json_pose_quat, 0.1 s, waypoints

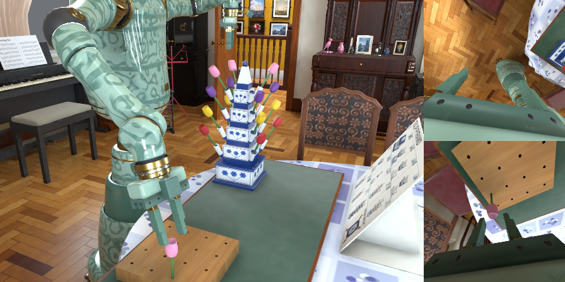R 345 -705 157, 28 -17 -94, 53 85 0, 39. L 346 340 422, 0 0 -100, 1 -100 0, 110. Base. Camera 506 -1281 568, -14 93 -34, 99 15 1
{"right": {"position": [0.345, -0.705, 0.157], "rotation": [0.163, 0.272, 0.947, -0.045], "gripper": 0.039}, "left": {"position": [0.346, 0.340, 0.422], "rotation": [0.000, 1.000, 0.004, -0.001], "gripper": 0.110}, "base": [0.000, 0.000, 0.000]}

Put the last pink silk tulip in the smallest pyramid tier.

{"right": {"position": [0.344, -0.706, 0.137], "rotation": [0.160, 0.276, 0.947, -0.048]}, "left": {"rotation": [0.000, 1.000, 0.000, 0.000]}}
